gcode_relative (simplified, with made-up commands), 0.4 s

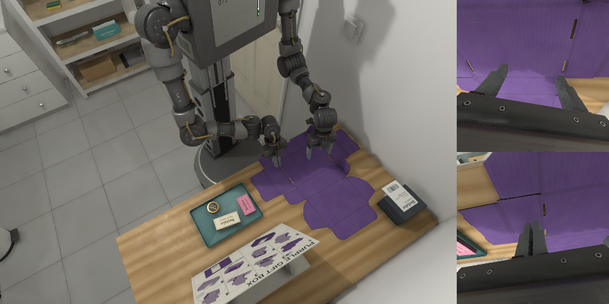R 424 -38 793, 37 -4 -93, 7 100 -1, 3. L 509 133 811, 20 -8 -98, 39 92 1, 83. Base. Camera 778 -505 1851, -44 27 -86, 61 79 -6

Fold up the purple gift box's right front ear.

T1 G91 G1 X-49.2 Y-42.7 Z-25.2 A0.6 B-2.0 C-3.6 S0.2
T2 G91 G1 X10.3 Y-4.0 Z-47.0 A0.0 B0.4 C-2.0 S84.4
